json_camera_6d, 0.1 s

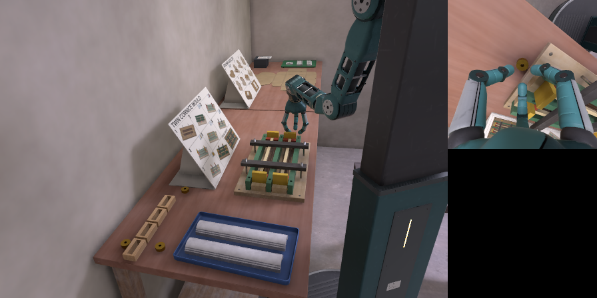R 324 -88 1452, 7 88 47, -27 47 -84, 35, tips 0 -25 153, 22 13 152, -22 13 152. Base. Camera 701, -8 -88 -47
{"arm": {"position": [0.324, -0.088, 1.452], "rotation": [0.960, 0.065, -0.272, -0.270, 0.469, -0.841], "gripper": 0.035, "thumb": [0.000, -0.025, 0.153], "index": [0.022, 0.013, 0.152], "middle": [-0.022, 0.013, 0.152]}, "base": [0.000, 0.000, 0.000]}

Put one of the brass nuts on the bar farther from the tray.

{"arm": {"position": [0.325, -0.079, 1.457], "rotation": [0.960, 0.067, -0.272, -0.270, 0.475, -0.837], "gripper": 0.035, "thumb": [0.000, -0.026, 0.153], "index": [0.023, 0.013, 0.152], "middle": [-0.023, 0.013, 0.153]}, "base": [0.000, 0.000, 0.000]}
